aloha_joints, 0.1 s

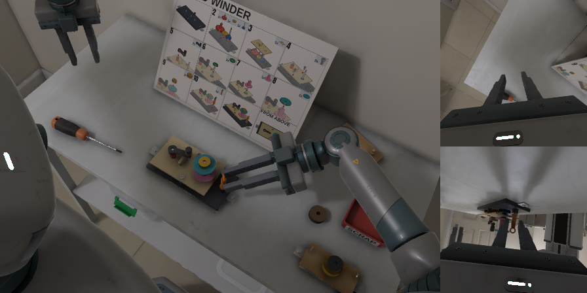R joints 54 34 -73 93 -53 75 -87, 441 -14 59, -59 70 -40, -76 -65 0, 26. L joints 112 73 -120 114 -88 79 -96, 499 455 129, 0 0 -100, 70 -71 0, 44. Torso joints 676. Base. Camera 79 -203 850, 46 27 -85, 55 -84 3
[1.955, 1.266, -2.101, 1.993, -1.536, 1.380, -1.672, 0.35, 0.941, 0.598, -1.275, 1.624, -0.926, 1.309, -1.519, 0.20, 0.676, 0.000, 0.000, 0.000]

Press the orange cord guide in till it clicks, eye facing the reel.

[1.956, 1.267, -2.100, 1.994, -1.535, 1.381, -1.672, 0.35, 1.021, 0.625, -1.293, 1.709, -0.914, 1.282, -1.389, 0.17, 0.675, 0.000, 0.000, 0.000]
